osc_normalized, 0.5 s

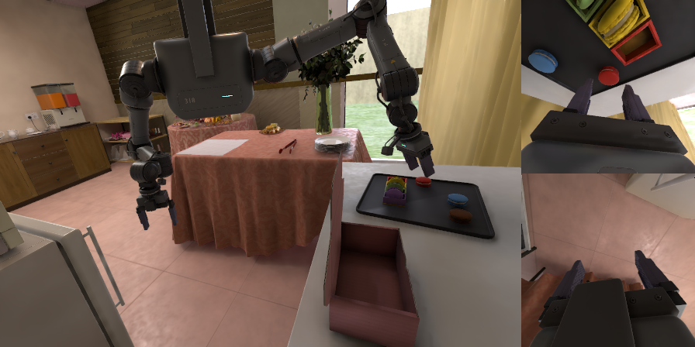R 196 -253 728, 0 0 -100, 0 -100 0, 94. L 353 638 866, 0 43 -90, -100 -1 -1, 54. Base. Camera 994 71 1184, -93 8 -37, 13 99 -11

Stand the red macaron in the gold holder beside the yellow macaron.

[0.000, 0.000, 0.000, 0.000, 0.000, 0.000, -1.00, 0.010, 0.010, -0.006, 0.111, 0.013, -0.024, -0.15, 0.000, 0.000, 0.000]
